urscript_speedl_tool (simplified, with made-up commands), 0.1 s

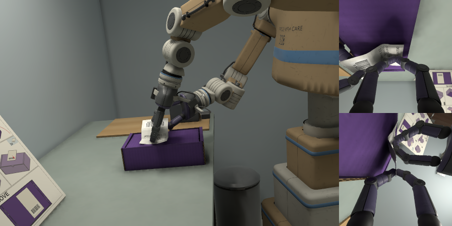R -66 240 904, -86 20 -47, -3 -94 -34, 0, tips 0 -5 145, 0 6 146. L -74 265 829, -38 92 2, -5 0 -100, 0, tips 0 7 143, 0 -5 144. Base. Camera 344, -3 24 97, 99 11 0

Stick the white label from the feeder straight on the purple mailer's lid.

right: speedl(in_tool([-0.002, 0.023, -0.002, 0.00, 0.00, 0.00]), a=5)
right: rq_move(255)
right: set_thumb([0.000, -0.020, 0.010])
right: set_index([0.000, 0.020, -0.010])
left: speedl(in_tool([0.000, 0.000, 0.000, 0.00, 0.00, 0.00]), a=5)
left: rq_move(255)
left: set_thumb([0.000, 0.010, 0.000])
left: set_index([0.000, 0.000, 0.000])
set_base([0.000, 0.000, 0.00])
